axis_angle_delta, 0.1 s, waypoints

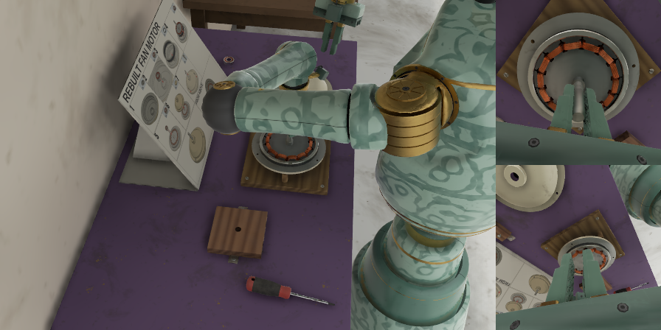R 407 -138 223, -4 34 -94, -99 -15 -1, 13. L 380 58 108, 0 -1 -100, -87 50 0, 13. Base. Camera -168 938 1090, 42 -54 -73, -79 -61 0

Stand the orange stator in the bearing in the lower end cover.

right position: 0.1 -0.1 0.0; rotation: -0.55 -0.71 0.44 0.5
left position: 0.0 0.0 -0.2; rotation: 0.35 0.47 -0.81 0.2; gripper: 3.5
base: 0.0 0.0 0.0
